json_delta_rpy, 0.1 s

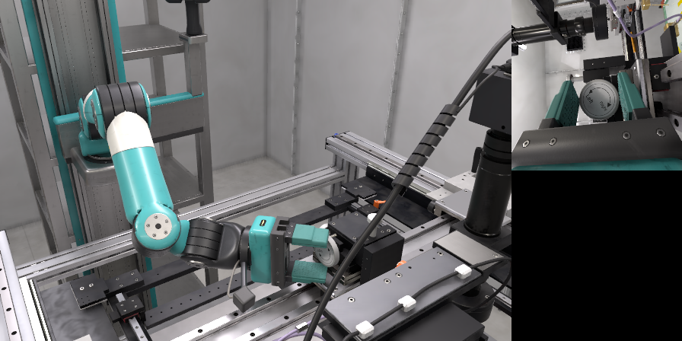R 917 18 1287, 72 69 4, 5 0 -100, 53. Camera 1342 -365 1726, -75 48 -46, 54 84 -1

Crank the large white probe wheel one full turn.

{"arm": {"position": {"x": 0.1, "y": 0.1, "z": -0.3}, "rotation": {"roll": -0.4, "pitch": 8.0, "yaw": -0.9}, "grip": 0.50}}
